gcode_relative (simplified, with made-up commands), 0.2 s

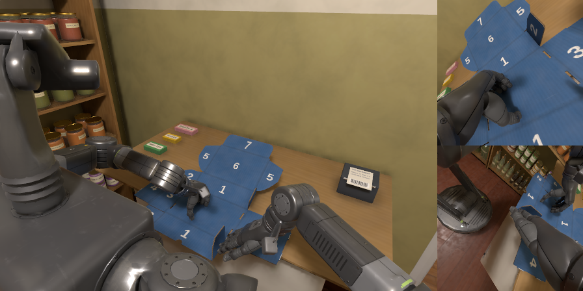R 285 -247 920, -1 -25 -97, 2 97 -25, 30, tips 55 104 74, 27 144 97, 4 153 102, -17 144 98, -40 121 88. L 403 6 881, 0 -1 -100, -100 1 0, 60, tips 15 -12 124, 21 -86 125, 4 -87 125, -12 -86 122, -27 -88 109. Base. Camera -98 -350 1469, 76 43 -49, 49 -87 1

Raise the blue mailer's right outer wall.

T1 G91 G1 X8.0 Y-30.9 Z-9.2 A6.5 B-0.1 C-0.5 S29.9
T2 G91 G1 X-0.2 Y0.3 Z0.1 A0.0 B0.0 C0.0 S60.5
